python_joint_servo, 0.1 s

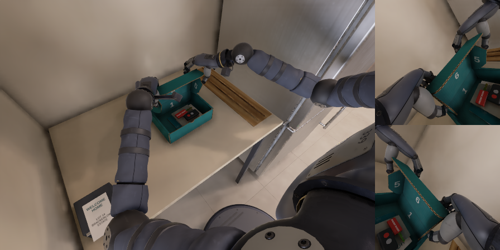R joints 33 27 -34 93 40 -47 2, 648 -108 983, 32 23 -92, 79 47 39, 59, tips 14 9 124, 21 84 126, 4 83 125, -12 84 121, -28 86 109. L joints 35 24 -37 93 34 -47 8, 647 76 984, 32 -22 -92, -80 46 -39, 58, tips 14 -10 124, 21 -83 125, 4 -83 125, -13 -84 121, -28 -86 109. Torso joints 789. Base. Camera 145 273 1474, 51 -34 -79, -58 -81 -2
right.servo_j([0.584, 0.467, -0.585, 1.615, 0.698, -0.815, 0.038])
right.gripper.move(0.059)
right.move_thumb(0.014, 0.009, 0.124)
right.move_index(0.021, 0.084, 0.126)
right.move_middle(0.004, 0.083, 0.125)
right.move_ring(-0.012, 0.084, 0.121)
right.move_little(-0.028, 0.086, 0.109)
left.servo_j([0.606, 0.419, -0.641, 1.618, 0.598, -0.824, 0.134])
left.gripper.move(0.058)
left.move_thumb(0.014, -0.010, 0.124)
left.move_index(0.021, -0.083, 0.125)
left.move_middle(0.004, -0.083, 0.125)
left.move_ring(-0.013, -0.084, 0.121)
left.move_little(-0.028, -0.086, 0.109)
torso.move(0.789)
base.move(0.000, 0.000, 0.000)

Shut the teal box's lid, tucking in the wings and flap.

right.servo_j([0.582, 0.467, -0.584, 1.618, 0.695, -0.816, 0.042])
right.gripper.move(0.057)
right.move_thumb(0.018, 0.012, 0.124)
right.move_ring(-0.013, 0.085, 0.121)
left.servo_j([0.605, 0.418, -0.640, 1.620, 0.596, -0.824, 0.138])
left.gripper.move(0.056)
left.move_thumb(0.019, -0.012, 0.124)
left.move_middle(0.004, -0.084, 0.125)
left.move_little(-0.028, -0.085, 0.109)
